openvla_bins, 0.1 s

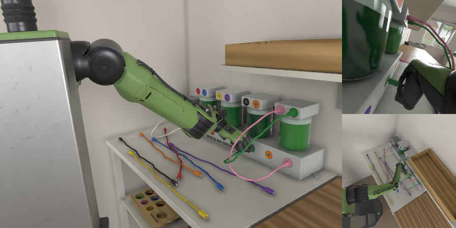R 310 160 1059, 45 86 24, 49 -2 -87, 0, tips 15 37 104, 19 54 108, 6 43 69, -10 41 61. Base. Camera 508, -6 -96 -28

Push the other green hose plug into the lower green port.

128 128 128 129 128 128 2 128 127 128 128 128 128 128 128 127 128 128 128 128 128 128
